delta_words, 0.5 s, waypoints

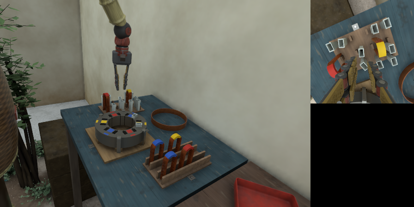R -146 359 955, 0 100 -1, 97 0 25, 23. Base. Camera 509, 4 42 91, 99 -10 0

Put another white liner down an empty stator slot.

R left 5 down 3 away 13 tipaway 1 ccw 2 B500500500
